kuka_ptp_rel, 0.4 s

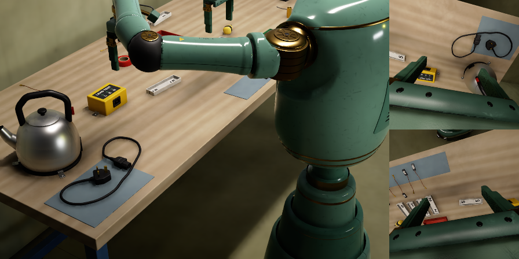R joints 107 30 -92 99 138 -113 106, 461 -114 265, 0 0 -100, 0 100 0, 110. L joints 102 47 -83 91 141 -129 91, 503 275 289, 0 0 -100, 0 100 0, 110. Torso joints 379. Base. Camera -515 1386 1006, 49 -68 -54, -82 -57 -2

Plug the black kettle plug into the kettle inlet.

R: PTP_REL {A1 0.02, A2 0.03, A3 0.00, A4 0.07, A5 0.01, A6 0.01, A7 0.03}
L: PTP_REL {A1 -1.88, A2 1.24, A3 0.06, A4 -0.35, A5 -1.09, A6 0.39, A7 -2.00}
L: GRIP(70.0)
